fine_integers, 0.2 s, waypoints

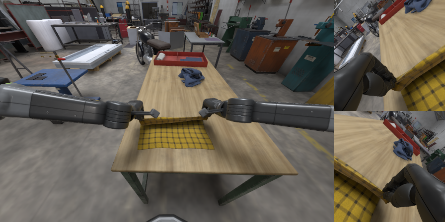R 566 -192 882, 25 3 -97, 96 11 25, 0, tips 15 40 125, 21 49 125, 4 48 125, -13 47 122, -28 49 109. L 544 118 889, 25 -1 -97, -97 0 -25, 0, tips 13 -41 124, 21 -48 125, 5 -48 125, -12 -47 122, -28 -49 109. Base. Camera 167 -1 1270, 74 -1 -67, -1 -100 0
56617,-19239,88205,19667,22137,2875,0,1479,4007,12458,2115,4943,12538,390,4766,12494,-1263,4676,12183,-2756,4864,10908,54441,11815,88920,-20909,20946,-2738,0,1322,-4117,12406,2124,-4836,12503,470,-4821,12528,-1230,-4672,12191,-2801,-4878,10874,0,0,0

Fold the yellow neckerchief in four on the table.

54913,-19465,86489,19715,21999,2940,0,2175,8298,9948,1823,2449,11204,518,3673,11875,-1263,4670,12183,-2747,4861,10908,52538,11906,87120,-20813,20882,-2723,29,2163,-8219,9864,1829,-2451,11241,479,-3585,11787,-1230,-4666,12191,-2785,-4866,10869,-1,1,-3
